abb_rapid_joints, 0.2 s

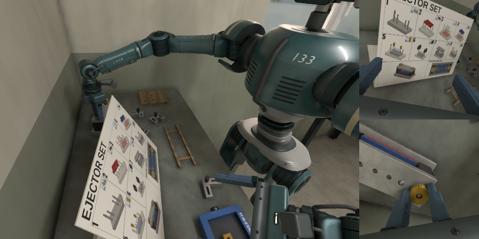R joints 83 44 -100 51 -85 75 167, 574 -421 947, 0 0 -100, -33 94 0, 26. L joints 1 42 6 127 -97 63 -13, 429 189 1094, 52 -75 -40, -71 -64 28, 110. Torso joints 487. Base. Camera 592 310 1424, -41 -70 -58, -89 46 7
T_ROB_R: MoveAbsJ [83.0,44.4,-100.0,51.0,-84.6,75.2,166.8], vmax, fine, tool0;
T_ROB_R: g_MoveTo 26.1;
T_ROB_L: MoveAbsJ [0.7,41.6,6.1,127.4,-96.9,62.8,-12.7], vmax, fine, tool0;
T_ROB_L: g_MoveTo 110.0;
Set_torso [487.3];
Set_base [0.0,0.0,0.0];

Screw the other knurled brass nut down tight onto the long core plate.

T_ROB_R: g_MoveTo 41.1;
Set_base [0.1,0.0,0.0];
